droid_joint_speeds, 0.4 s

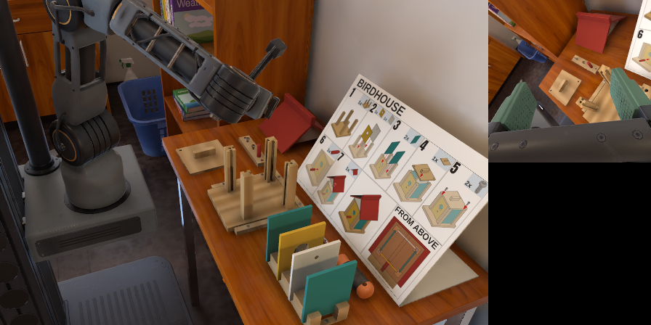R joints 57 7 105 58 100 83, 395 -194 295, 50 75 -43, 67 -65 -35, 94. Torso joints 356. Base. Camera 82 -906 678, 32 75 -58, 92 -39 0

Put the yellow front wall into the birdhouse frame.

[0.07, 0.13, -0.12, -0.09, -0.18, -0.01, 0.43, 0.000, 0.000, 0.000, 0.000]
